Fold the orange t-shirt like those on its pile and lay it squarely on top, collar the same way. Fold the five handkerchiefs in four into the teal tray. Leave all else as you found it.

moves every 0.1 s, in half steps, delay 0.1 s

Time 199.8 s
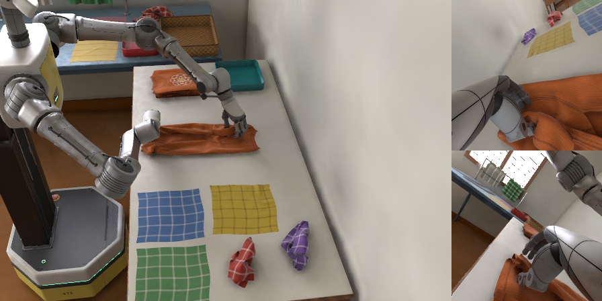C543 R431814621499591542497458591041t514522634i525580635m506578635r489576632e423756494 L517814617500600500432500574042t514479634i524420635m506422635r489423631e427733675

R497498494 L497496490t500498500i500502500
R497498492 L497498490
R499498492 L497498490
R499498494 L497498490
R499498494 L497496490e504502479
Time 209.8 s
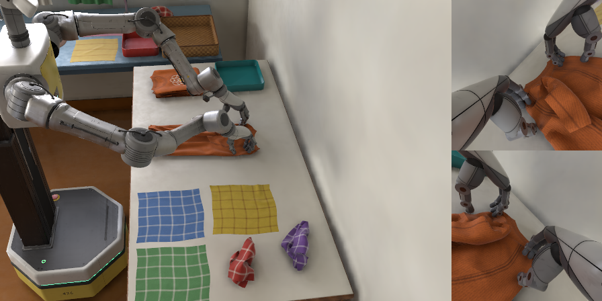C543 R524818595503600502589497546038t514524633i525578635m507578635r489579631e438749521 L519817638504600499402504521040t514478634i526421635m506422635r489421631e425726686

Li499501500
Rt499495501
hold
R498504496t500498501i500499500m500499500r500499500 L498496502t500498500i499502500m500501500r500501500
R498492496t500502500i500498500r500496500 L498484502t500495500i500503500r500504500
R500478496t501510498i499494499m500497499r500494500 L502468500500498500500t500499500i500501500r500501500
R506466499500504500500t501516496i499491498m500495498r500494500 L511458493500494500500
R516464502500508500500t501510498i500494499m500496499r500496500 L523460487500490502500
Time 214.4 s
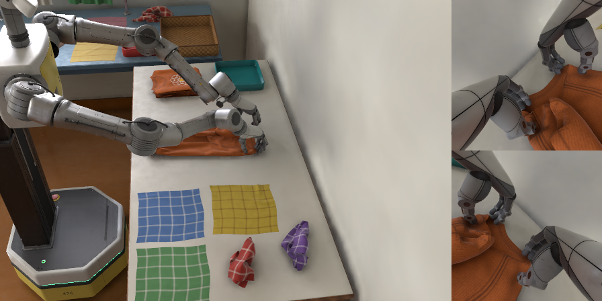C543 R536817596503600501592497538035t514525634i525576635m506576635r489576631e440750535 L532817631503600500401503513035t514474634i525424635m506423635r489423631e428734665

Rt501505500i500495500m500495500r500495500 Lt501495500i500505500m500505500r500505500
Rt501505500i500495500m500495500r500495500 L496506500i500505500m500505500r500505500
Rt501505500i500495500m500495500r500495500 Lt501496500i500505500r500505500
R498506500t501506500i500495500m500495500r500495500 L496504500t501495500i500506500m500505500r500505500
Rt501506500i500495500m500495500r500495500 Lt501495500i500506500m500505500r500505500
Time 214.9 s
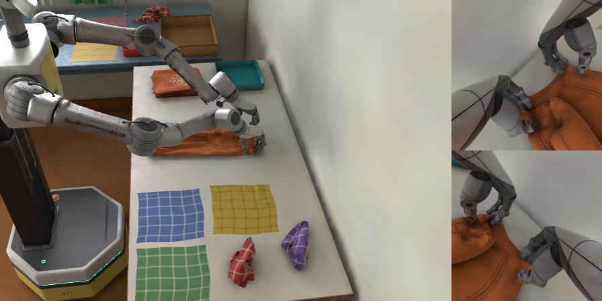C543 R536817596503600501592497538023t515529635i525568635m506568635r489568631e440750535 L532817631503600500401503513024t515471634i525432636m506430635r489432631e428735665

Rt501507500i500495500m500495500r500495500 Lt501495500i500506500m500505500r500505500
Rt501507500i500494500m500494500r500494500 Lt501494500i500506500m500505500r500505500
Rt501508500i500494500m500494500r500494500 Lt501494500i500506500m500505500r500505500
Rt501506499i500494499m500494499r500494500 Lt501493500i500506500m500505500r500505500
R498506500t501503499i500494500m500494500r500494500 Lt501493500i500507500m500506500r500505500
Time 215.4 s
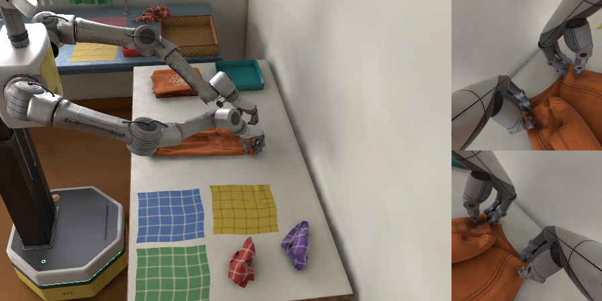C543 R536817596503600501592497538009t516535636i525560636m507561636r489560632e440750535 L532817631503600500401503513011t516466635i525441636m506437636r489439631e428735665

Ri500494500m500494500r500494500 Lt501497499i500507498m500506499r500505500
R498504500i499495499m500494499r500494500 Li499506498m500506499r500505500
Rt501504499i499497499m500498499 Lm500506499r500506500
R498506498t502520494i497491496m499495497 Lm500506500
Rt505536484i496483492m499490494 Lm500506499
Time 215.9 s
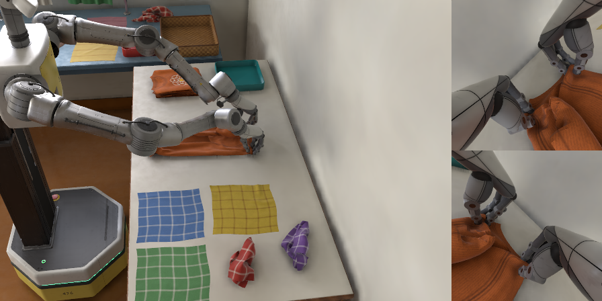C543 R536817596503600501592497538002t516536635i525553635m507555636r489551632e440750535 L532817631503600500401503513003t516466635i524449634m507444636r489447632e428735665

Rt507546474i494476487m499486492 Lt502481495i498508497m500505497
Rt506545474i494475486 Lt504464485i495517492m499509494
Rt506543475 Lt507451474i493524486m498513491
R496504500t506543475 Lt507452474i492524486
R496506500t506543475m501487493 Lt507453474
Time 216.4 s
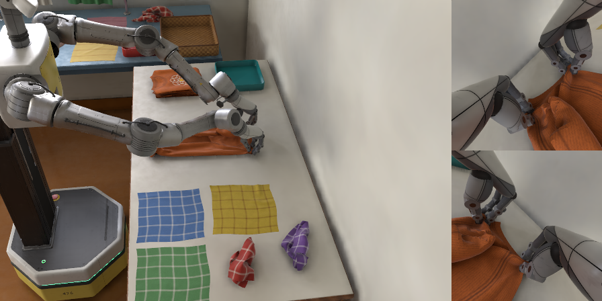C543 R536818596503600501592497538000t517541633i525553635m504553635r489551632e440750534 L532817631503600500401503513000t516462634i525449635m509446635r489449632e428735665

Rt506543475 Lt507454474m496514493
Rt506543475i492474486 Lt507454475
Rt506543475 Lt507454474
Rt506543475 Lt507454474m497515492
Rt506544475 Lt507454474
Rt506544474i491474485m497485492 L494506501t507454474
